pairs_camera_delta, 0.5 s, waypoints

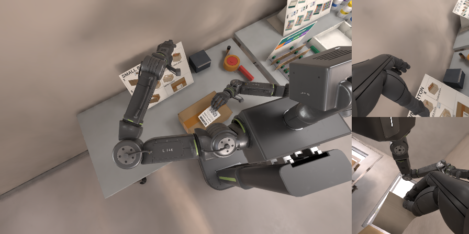R 214 -42 891, -62 78 11, -34 -13 -93, 0, tips 13 33 103, 18 41 105, 5 42 104, -10 42 101, -23 40 92. L -18 -261 725, 15 -2 99, -18 98 5, 81, tips 13 10 103, 18 -89 104, 4 -89 105, -11 -90 102, -24 -88 86. Base. Camera 1061, -8 -32 -95

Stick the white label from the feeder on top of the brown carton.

R: position x=+4 y=+11 z=+34 rotation rx=+0.8 ry=+2.4 rz=-1.1 thumb thumb_x=+2 thumb_y=+16 thumb_z=-7 index index_x=-1 index_y=-10 index_z=-5 middle middle_x=-1 middle_y=-4 middle_z=-2 little little_x=+0 little_y=+0 little_z=+0 | L: position x=+0 y=+0 z=+0 rotation rx=+0.0 ry=-0.1 rz=+0.0 thumb thumb_x=+0 thumb_y=+0 thumb_z=+0 index index_x=+0 index_y=+1 index_z=+0 middle middle_x=+0 middle_y=+0 middle_z=+0 ring ring_x=+0 ring_y=+0 ring_z=+0 little little_x=+0 little_y=+0 little_z=+0 | base forward=+0 left=+0 turn_left=+0.0
